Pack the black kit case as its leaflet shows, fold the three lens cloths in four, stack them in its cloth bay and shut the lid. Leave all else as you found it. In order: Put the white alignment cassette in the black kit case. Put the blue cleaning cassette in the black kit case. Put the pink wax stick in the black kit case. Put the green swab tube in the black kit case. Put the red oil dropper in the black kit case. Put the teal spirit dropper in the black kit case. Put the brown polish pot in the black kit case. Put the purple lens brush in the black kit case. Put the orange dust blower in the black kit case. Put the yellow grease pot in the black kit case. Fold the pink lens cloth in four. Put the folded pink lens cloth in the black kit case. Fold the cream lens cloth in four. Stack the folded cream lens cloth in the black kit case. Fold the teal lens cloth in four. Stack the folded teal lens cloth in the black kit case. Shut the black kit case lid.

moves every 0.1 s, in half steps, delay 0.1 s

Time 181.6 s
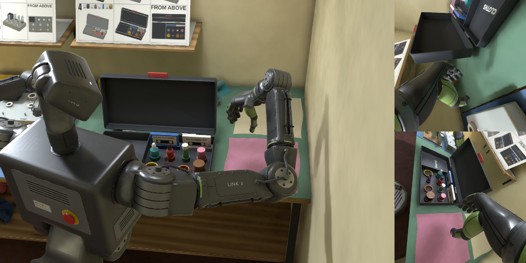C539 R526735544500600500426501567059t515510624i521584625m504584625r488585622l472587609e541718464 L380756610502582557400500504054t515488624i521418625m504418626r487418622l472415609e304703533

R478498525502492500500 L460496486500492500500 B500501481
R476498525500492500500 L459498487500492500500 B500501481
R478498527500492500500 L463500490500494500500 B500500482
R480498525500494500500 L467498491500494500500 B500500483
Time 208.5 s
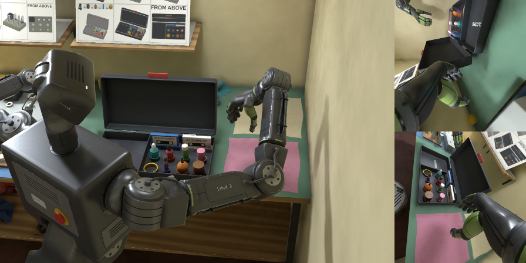C539 R526735545500600500426501567059t515510624i521584625m504584625r488585622l472587609e533716464 L384754610524574562406501535055t515488624i521418625m504418625r487418622l473415609e305708530

L518526580500482500500
L520528578502480500500
L522526576502478500500
Re500498502 L525526575502472500500e555480563
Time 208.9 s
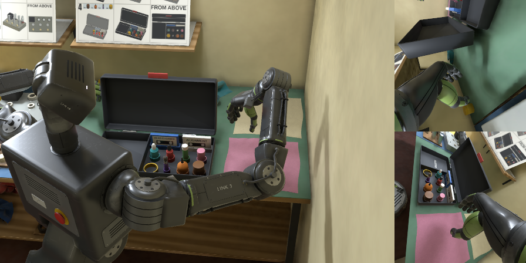C539 R526735545500600500426501567059t515510624i521584625m504584625r488585622l472587609e533716464 L387760628515574565402501522055t515488624i521418625m504418625r487418622l473415609e313701545

L525526573502470500500e557490560
L524528569500470500500e558498556
L519522570500470500500e563498552
L512522563500474500500
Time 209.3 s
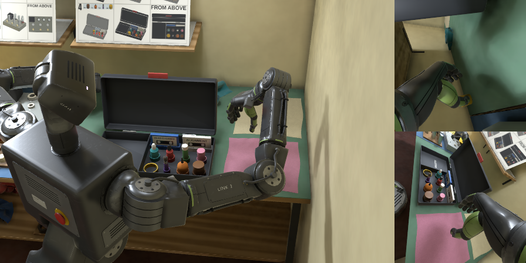C539 R526735545500600500426501567059t515510624i521584625m504584625r488585622l472587609e533716464 L391766644501575567400500500055t515488624i521418625m504418625r487418622l473415609e326698557

L507518558502480500500
L501516547502486500500
L496512538500490500500
L496506526500492500500
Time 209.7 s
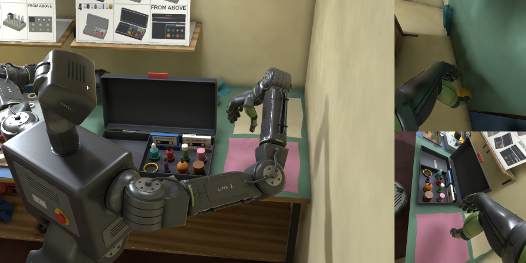C539 R526735545500600500426501567059t515510624i521584625m504584625r488585622l472587609e533716464 L392771657491574566401500487055t515488624i521418625m504418625r487418622l473415609e337700565

L498502514
hold
L500496498
hold
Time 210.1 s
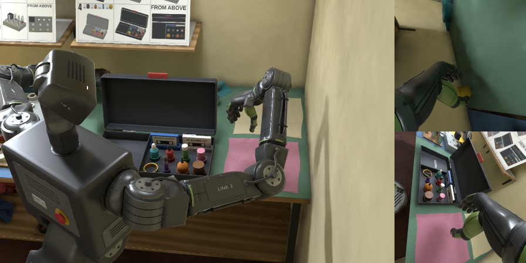C539 R526735545500600500426500567059t515510624i521584625m504584625r488585622l472587609e533716464 L391772660490575566401500484055t515488624i521418625m504418625r487418622l473415609e340702567

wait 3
L503496496
L503494494
hold
L501496496
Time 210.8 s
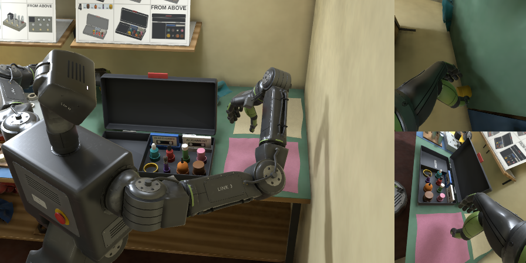C539 R526735545500600500426501567059t515510624i521584625m504584625r488585622l472587609e533716464 L392771660490574566401500484055t515488624i521418625m504418625r487418622l473415609e340702567

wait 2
L500498500
L499498504
L500498512
L499498518
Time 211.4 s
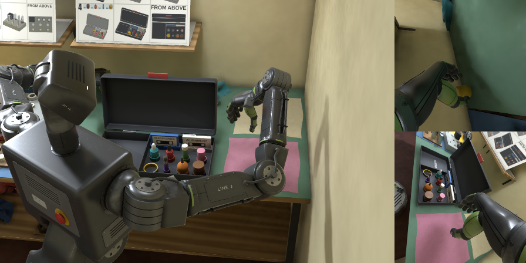C539 R526735545500600500426500567059t515510624i521584625m504584625r488585622l472587609e533716464 L391772661490575566401500484055t515488624i521418625m504418625r487418622l473415609e340702567

L497502522
L496502526
L498502528
L496500528502498500500
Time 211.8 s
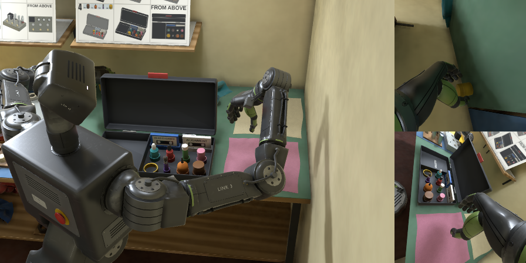C539 R526735545500600500426501567059t515510624i521584625m504584625r488585622l472587609e533716464 L391773667490575566401500484055t515488624i521418625m504418625r487418622l473415609e345706568

L496500524
L497500520
L498500512
L499498506e519520505
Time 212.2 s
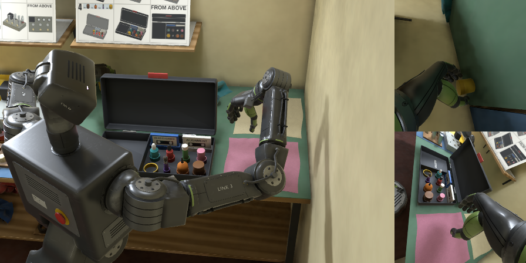C539 R526735545500600500426500567059t515510624i521584625m504584625r488585622l472587609e533716464 L390774672489574566401500484055t515488624i521418625m504418625r487418622l473415609e351711570

hold
L498498498
hold
hold
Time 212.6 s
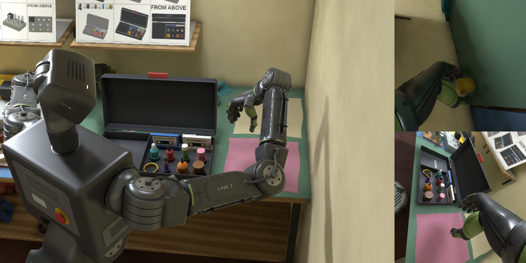C539 R526735545500600500426500567059t515510624i521584625m504584625r488585622l472587609e533716464 L390774673489574566401500484055t515488624i521418625m504418625r487418622l473415609e353713570

L501494494t500499500r500502500l500503500
Lt500495500i500503500m500501500r500506500l500506500
L499494494i500505500m500504500r500505500l500503500
Lt500488500i500512500m500511500r500511500l500511500
